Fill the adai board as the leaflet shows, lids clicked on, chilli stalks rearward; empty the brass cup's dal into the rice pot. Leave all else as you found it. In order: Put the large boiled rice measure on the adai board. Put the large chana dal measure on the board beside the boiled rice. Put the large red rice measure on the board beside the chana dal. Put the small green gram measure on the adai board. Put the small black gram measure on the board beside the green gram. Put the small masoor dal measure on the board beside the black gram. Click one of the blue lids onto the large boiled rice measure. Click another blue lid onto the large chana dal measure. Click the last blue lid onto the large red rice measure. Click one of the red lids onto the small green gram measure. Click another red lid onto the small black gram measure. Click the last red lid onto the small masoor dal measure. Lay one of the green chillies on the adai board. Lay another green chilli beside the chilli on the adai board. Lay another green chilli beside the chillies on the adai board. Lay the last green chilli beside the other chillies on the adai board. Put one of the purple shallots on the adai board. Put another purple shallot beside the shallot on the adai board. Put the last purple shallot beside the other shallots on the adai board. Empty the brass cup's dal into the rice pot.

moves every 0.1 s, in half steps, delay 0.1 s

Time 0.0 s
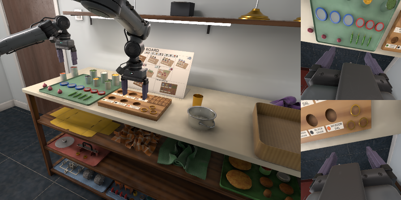C525 R485587445500600500590500456094e471489380 L383570516500600500590500457094e311546472

hold
R500494500 L500494500
R500480500e500482500 L500482500e500482500
R500464500e500464500 L500464500e500464500
R502454500e500456500 L502454500e500456500
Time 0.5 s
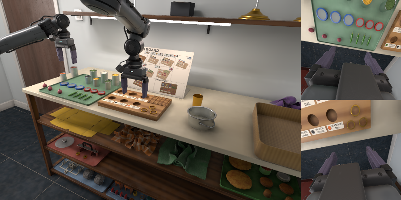C525 R485583445500600500590500456094e472485379 L383565516500600500590500457094e311542472

R500452500e500456498 L500452500e502458502
R498456500e500458500 L500454500e502460500
R500464500e500462500 L500464500e500462500
R500478500e499470504 L500478500e497466497
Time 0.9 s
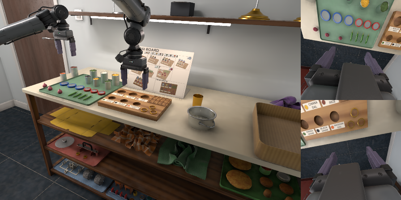C525 R485573445500600500590500457094e472475379 L383556516500600500590500457094e311533473

hold
hold
R500500500
hold
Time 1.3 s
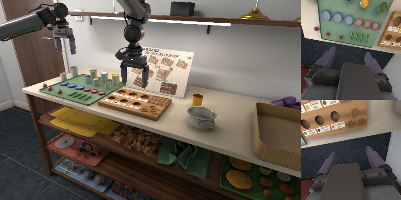C525 R485573445500600500590500456094e472474380 L383555516500600500590500457094e311531472

hold
R481504502505506497500 L482506506500494500476
R458510505510514492500 L460516514500488500500
R434518504515522489500 L431528523500480500500
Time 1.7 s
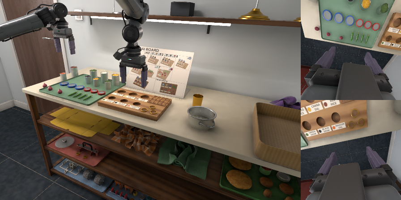C525 R481573446503600503588499452094e471473377 L379556518500600500592500461094e308532472

R419522506520526486500 L413536532500472500500
R412522507522528484500 L402540535500468500500
R412520509522530484500 L399542537500466500500
R414520507522530484500 L399542537500466500500
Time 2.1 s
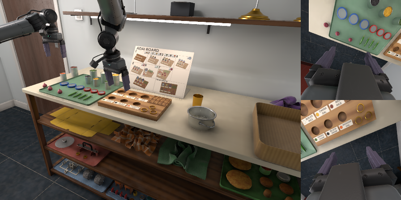C525 R465578447515598515577498436094e470472373 L362564524501600500598499480090e297536470

R416520508520526486500 L399542537500466502500
R419520504512516492500 L399542537502468502500
R427518506 L399540539502468500500
R450512503 L399542537500466500500
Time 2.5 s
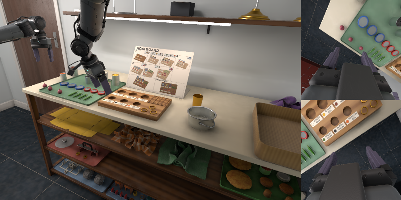C525 R445582448526594523566500425094e468482375 L336574534500600500600500508070e283539464

R473506502 L399544537500466500500
R490504500 L404550534500468500500
R496502499 L413558532502472502500
L437560523502480502500
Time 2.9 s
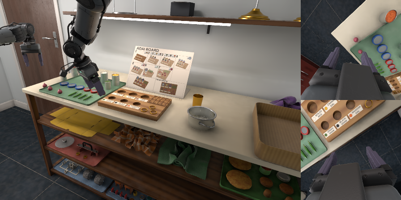C525 R441583448526594523566500425094e467485376 L315586541500600500595500532070e279540460

L462556514500488500500
L484542507500494500500
L495526503
L500510500
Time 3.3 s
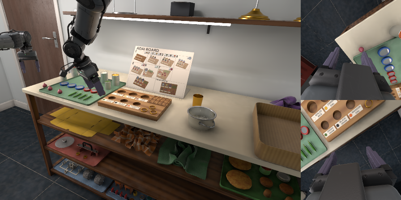C525 R441583448526594523566500425094e467485376 L310595543500600500592500538070e281540459

hold
hold
L500500500
hold
Re493508494
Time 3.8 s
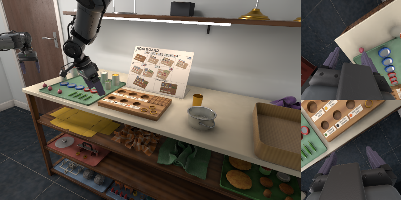C525 R441583448525594523566500425094e467485376 L310595543500600500593500538070e281540458

Re487516485
Re484522478
R500500500e481526475
Re479528475
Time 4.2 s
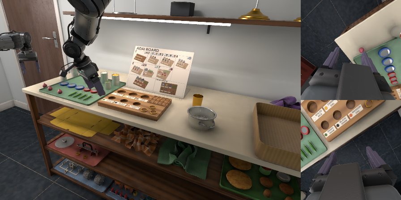C525 R441583448525594523566500425094e464489371 L310595543500600500593500538070e281540458

Re475530474
Re471532473
Re468534470
Re462540469
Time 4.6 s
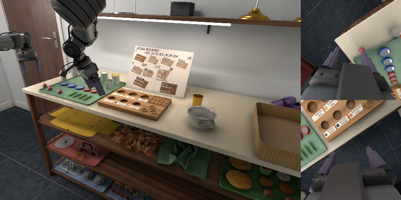C525 R441583449525594523566500425094e458496365 L310595543500600500593500538070e281540458

Re456544470
Re449546470
Re441550470
Re432552472
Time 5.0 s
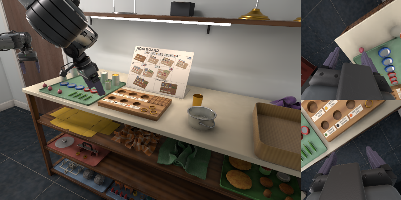C525 R441583448525594523566500425094e447506358 L310595543500600500593500538070e281540458

Re428552476
Re420552480
Re417550485
Re414546491
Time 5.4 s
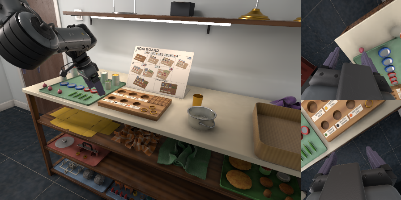C525 R441583448525594523566500425094e430518354 L310595543500600500593500538070e281540458

Re413542495
Re416538500
Re419532504
Re423526505
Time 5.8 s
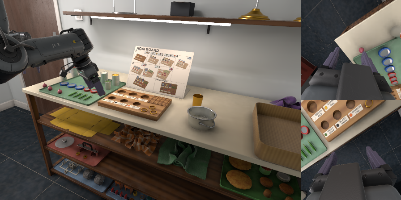C525 R441583448525594523566500425094e411526354 L310595543500600500593500538070e281540458

Re429520507
Re435514508
Re441510507
Re465506502
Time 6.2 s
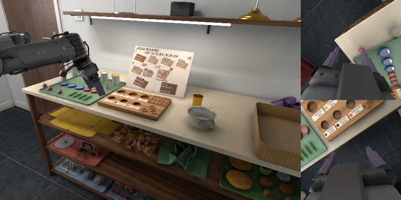C525 R441583448525594523566501425094e395530356 L310595543500600500593500538070e281540458

hold
hold
hold
hold
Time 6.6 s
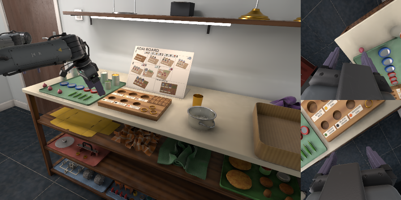C525 R441583448525594523566500425094e394530356 L310595543500600500593500538070e281540458

hold
B503497500
B508491500
B514484500
B519477500
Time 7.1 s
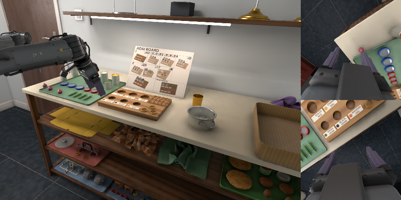C525 R444583449525594523566500425094e399530357 L312595544500600500593500538070e285540460

B524471500
B530466500
B534461500
L503500503 B538457500
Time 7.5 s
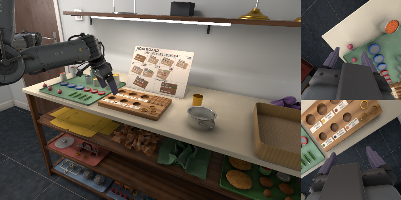C525 R458583453525594523566500425094e412530361 L327595548500600500593500538070e298540463

B540454500
B542451500
B544449500
B545448500
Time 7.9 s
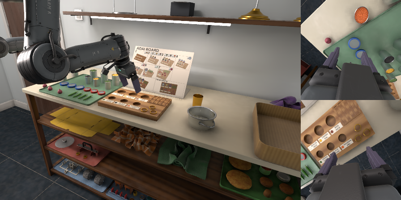C525 R488583461525594523566500425094e445530370 L357595556500600500593500538070e331540472

B545448500
B544449500
B543452500
B540455500
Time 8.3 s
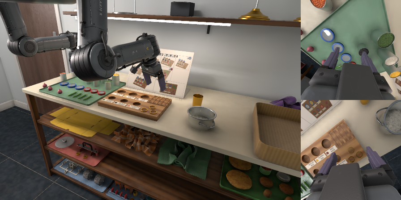C525 R518583469526594523566500425094e474530378 L386595564500600500593500538070e360540480

B537458501
B533461501
B528467500
B524473499
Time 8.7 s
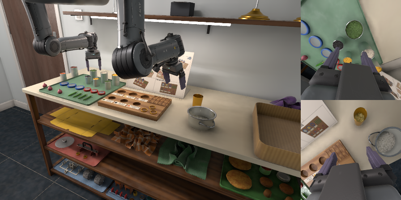C525 R541583476526594523566500425094e495530384 L409595570500600500593500538070e382540486

B519479500
B513485500
B507492500
hold
